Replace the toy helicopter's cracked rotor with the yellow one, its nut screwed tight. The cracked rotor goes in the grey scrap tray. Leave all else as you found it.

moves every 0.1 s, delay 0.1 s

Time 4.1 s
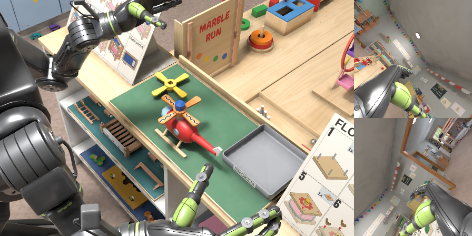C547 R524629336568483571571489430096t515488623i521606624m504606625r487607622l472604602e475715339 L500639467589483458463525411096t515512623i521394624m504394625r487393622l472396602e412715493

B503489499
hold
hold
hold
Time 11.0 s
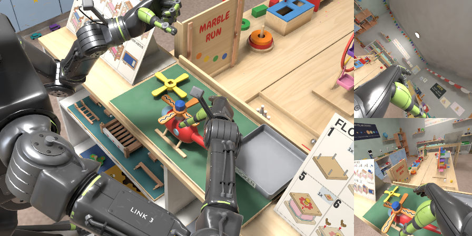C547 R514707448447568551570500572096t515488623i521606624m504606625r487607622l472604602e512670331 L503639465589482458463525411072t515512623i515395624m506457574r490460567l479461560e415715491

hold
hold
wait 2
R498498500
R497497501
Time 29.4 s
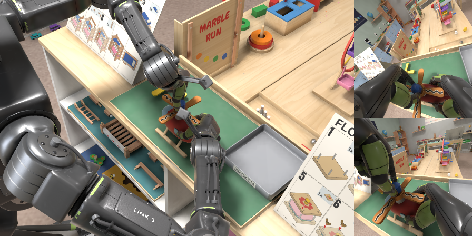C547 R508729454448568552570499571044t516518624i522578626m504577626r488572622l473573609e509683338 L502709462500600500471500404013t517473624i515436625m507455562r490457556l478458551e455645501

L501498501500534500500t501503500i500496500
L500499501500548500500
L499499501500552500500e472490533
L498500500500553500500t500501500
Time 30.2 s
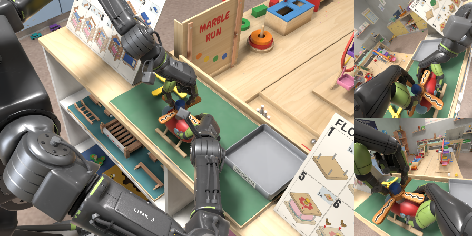C547 R508729454448568552570499571044t516518624i522578626m505577626r488572622l473573609e509683338 L503708462499600501401499516018t518477624i515432625m507456565r490459557l478458552e434637522

L499499500499538499500m500501509r500501504l501503505
L499499500499533499500t498499500i500499500r500501507l501502505
L499499500499530500500m500499504l500500503
L500499500499529500500m500500502l500500503
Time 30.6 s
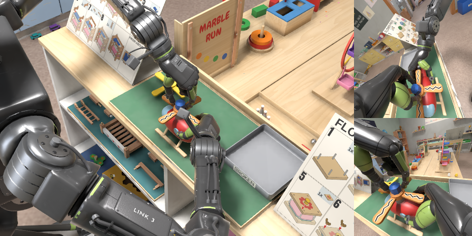C547 R508729454448568552570499571044t516518624i522578626m504577626r488572622l473573609e509683338 L503708462500600501417499556018t516477624i515430625m507457572r490460564l479461557e431636524

L500499499499530500500m500500502r500500502e499529505
L499499499499531499500e502542503
L498500499500535500500e506549497
L498500500500543500500
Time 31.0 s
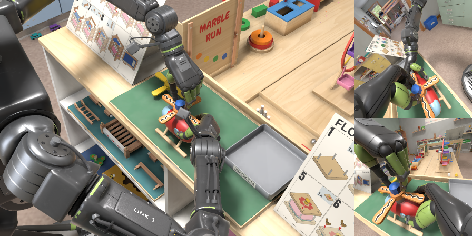C547 R508729454448568552570499571044t516518624i522577626m504577626r488572622l473573609e509683338 L503708462500600501451499587018t515476624i515430625m507457574r490460566l478461559e432651525

L498500499500550500500
L498499499500553499500
L498499499500543500500
L499499499500523500500
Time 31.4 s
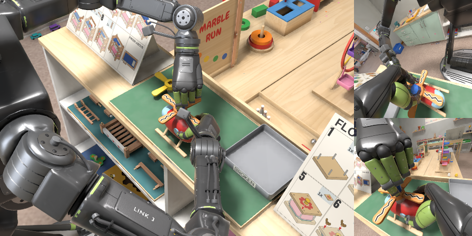C547 R508729454448568552570499571044t516518624i522577626m505577626r488572622l473573609e509683338 L502708461500600500522500597018t515476624i515430625m507457574r490460566l478461559e443658515

L499499500
hold
hold
Lt500495500i500504500
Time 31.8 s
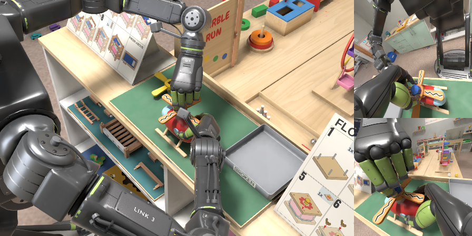C547 R508729454448568552570499571044t516518624i522578626m505577626r488572622l473573609e509683338 L502708461500600500524500597018t515476624i515430625m507457574r490460566l478461559e444658513

L501499501
Lt500499500
Lt500502500i500504500
L499499500500498500500t499495499i500503499
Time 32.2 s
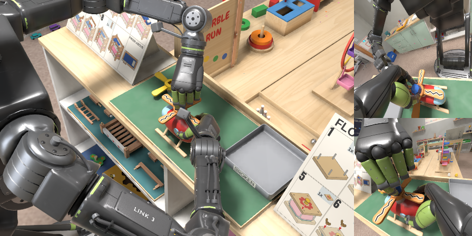C547 R508729454448568552570499571044t516518624i522578626m505577626r488572622l473573609e509683338 L503708462500600500525500597015t516475624i515433625m507457574r490460566l478461559e444658513

L499500500500496500500t500487497i501510497m500500498r500499498l501500498
L499500501500491500500t501480495i502515495m500500497r500500497
L499499500500483500500i503516495l501500497
L499499501500467500500t503482495i503516495m500500497r500500497e478495521
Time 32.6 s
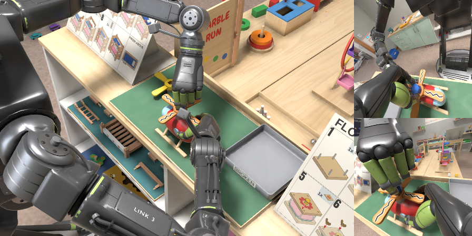C547 R508729454448568552570499571044t516518624i522577626m505577626r488572622l473573609e509683338 L503708462500600501510499599011t514472624i515435625m507457571r490460563l479461557e442659516

L500499501500453500500m500500497r500500497l500500498
Rt497533490i498481496m500489497 L500499501500452499500m500500497r500500497l500500498e473478523
Re500501501 L500499501500457499500m500500497r500500497l500499498e482462514
L500499501500461500500e490453506
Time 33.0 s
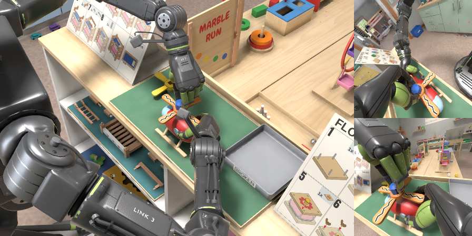C547 R507729454448568552570499571044t515518624i521578626m504577626r488572622l473573609e509683338 L503708462500600501447499585011t514472624i516436625m507457568r490460560l479460554e432649525

L500499501500465500500m500500497r500499497l500499498
L499499500499469500500e499466496
L499499500499471500500t503482495m500500497l500499498
L499499500500470500500m500499498r499499499
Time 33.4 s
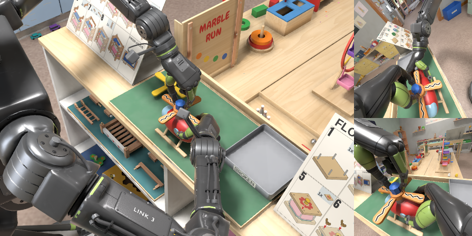C547 R507729454448568552570499572044t515518624i521577626m504577626r488572622l473573609e509683338 L503708462499600500414499551011t515472624i516436625m507457565r491459557l479459552e431634523

L499499500500466500500
L499499500500463500500e511504493
L500499500500459500500t504482495m500499499r500499499
L500499500501452500500e526504480
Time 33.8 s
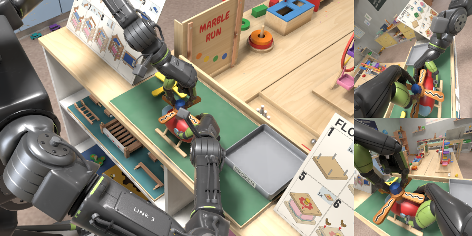C547 R507729454448568552570499572044t515518624i521577626m504577626r488572622l473573609e509683338 L503708462499600500400499500012t515473624i516436625m507455563r490458557l478459552e435635521

L500499501501446500500
L500499500501443500500e536505466
L500499500501442500500
L499499501501442500500e532511462
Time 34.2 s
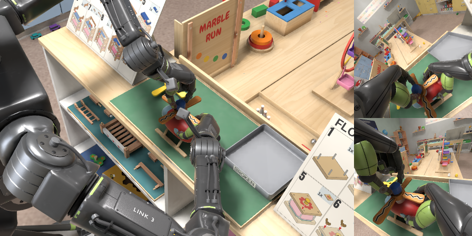C547 R508729454448568552570499572044t515518624i521578626m504577626r488572622l473573609e509683338 L503708462500600500431500428013t514473624i516436625m507455563r490458556l478459551e449637508

L499499501501450500500t505480494i501514496r500499499
L499499500501471501500
L499499501501489501500
hold
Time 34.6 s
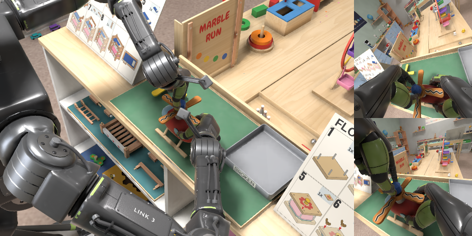C547 R508729454448568552570499572044t515518624i521578626m504577626r488572622l473573609e509683338 L502708462500600501471501404012t514473624i515436625m507455563r490457556l478459551e455640499

hold
L499499500500500500500
hold
hold
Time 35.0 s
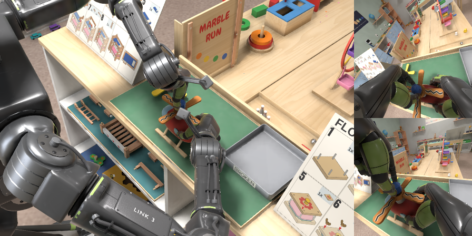C547 R508729454448568552570499572044t515518624i521577626m504577626r488572622l473573609e509683338 L502708462501600501471501404012t515472624i515436625m507455563r490457556l478459551e456640499

hold
L499499500500500500500
Lt505481494
hold
hold
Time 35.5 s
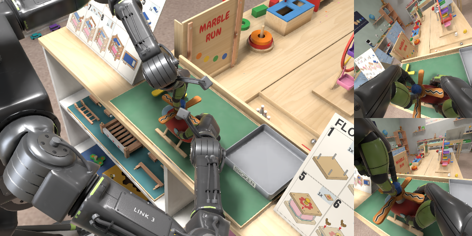C547 R508729454448568552570499572044t515518624i521578626m504577626r488572622l473573609e509683338 L502708462501600501471502404012t516472624i515435625m507455563r490457556l478459551e456640499

L500499501t504484496i502513496
L500500502499503501500t502494499i501506499
L501500502499521501500t500501500i500499500
L501499502499541501500t500502500i500497500
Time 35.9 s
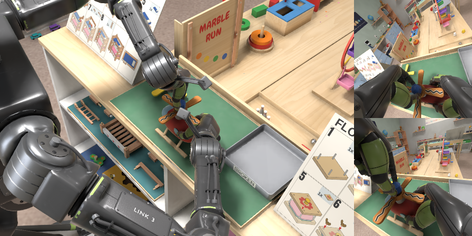C547 R508729454448568552570499572044t515518624i521578626m504577626r488572622l473573609e509683338 L503708462501600501459501409014t516474625i515435625m507455563r490457556l478459551e454640501

L500500501499551501500t500503500i500496500e473488534
L499500501500554501500
L499499501500554500500e466495535
L499498500499554500500t499500499
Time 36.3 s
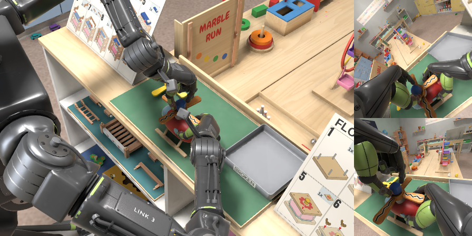C547 R508729454448568552570499572044t515518624i521577626m504577626r488572622l473573609e509683338 L503708462500600501404500472019t516477625i515431625m507455563r490457556l478459551e442636515

L498498500499551500500e470495524
L498499500499547500500m500500501r500500501l500500501e478487514
L499499500499541500500m500501505r500501502l500501503
L500498501499534499500t500500501i500499500m500501506r500502506e492490503
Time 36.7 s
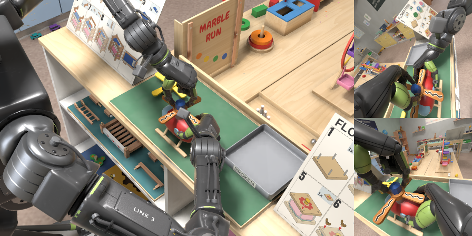C547 R508729454448568552570499572044t515518624i521577626m504577626r488572622l473573609e509683338 L503708462499600501405499530019t515477624i515431625m507455564r490457557l478459552e433632522

L500498501499529499500m500500506r500501504l501503504
L501498501499528499500m499500506r500501503l501502503e497508504
L501499500499529500500m499501505r500502503l501501503e497531509
L499499499499531500500r500502504e497547510
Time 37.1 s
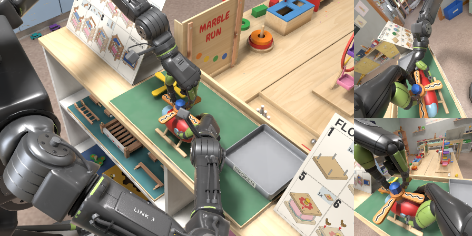C547 R508729454448568552570499572044t515518624i521578626m504577626r488572622l473573609e509683338 L503708462500600501426499567019t515477625i515430625m506456572r490459562l479461556e431636524

L498499499499533500500m500500502l500500502e502550504
L498500499500537499500r500500502l500500502e509548495
L499500499500545499500
L499500500500552500500m500500501r500499501
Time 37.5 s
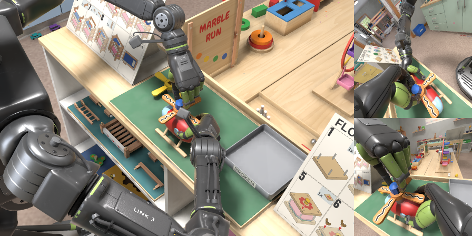C547 R508729454448568552570499572044t515518624i521577626m504577625r488572622l473573609e509683338 L503708462500600500483500598019t515477625i515430625m506456573r490461565l479461559e435655522

L499498499500554500500
L498499499500542500500
L498499499500521500500
hold
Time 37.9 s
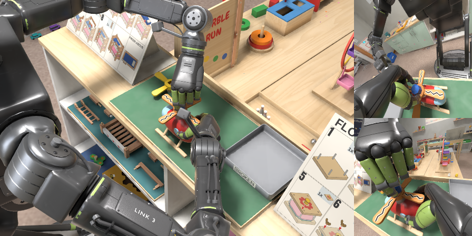C547 R508729454448568552570499572044t515518624i521577626m504577625r488572622l473573609e509683338 L503708461500600499531501595019t515477625i515430625m506457574r490460566l479461559e445658512

L499499501
hold
Lt500494500i500505500
hold
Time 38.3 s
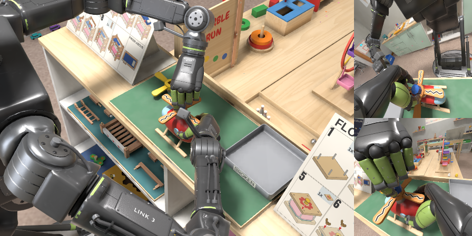C547 R508729454448568552570499572044t515518624i521577626m504577625r488572622l473573609e509683338 L503708461500600500531500595017t515476625i515430625m506457574r490460566l479461559e446658512

L499499501t500494500i500505500
Lt500500499i500505500
L499500501500499500500t500495499i500503499
L499500500500498500500t500488497i501510497m500500498r500500499l500499499
L499499501500493500500t501481495i502516495m500500497r500500497l501500497
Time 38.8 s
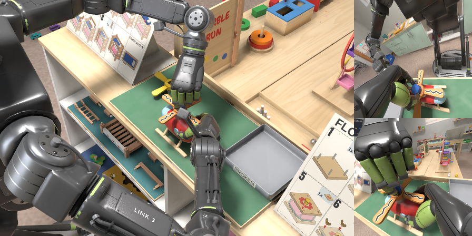C547 R508729454448568552570499572044t515518624i521577626m504577625r488572622l473573609e509683338 L503708462500600500530500596013t515474625i515434626m506457574r490460566l479461559e446658512

L499499501500488500500t502480494i503518494
L499499501500475499500m500500497r500500497l501499497e483498517
L500499501501458499500i503518494m500500497r500500497l501500498
L500499501500450500500m500500497l500500498e470488526
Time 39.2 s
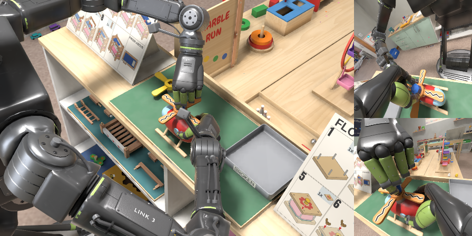C547 R508729454448568552570499572044t515518624i521577626m504577625r488572622l473573609e509683338 L503708462500600501501499600011t514472624i516435625m506457570r490460562l479460556e438657519

L500499501500451500500m500500497r500500497l500500498e475473521
Rt496533490i500481496m501488497 L500498501500455499500e484454512
L500498501499462499500m500500497r500499497l500499498e491452504
L500498501499468499500
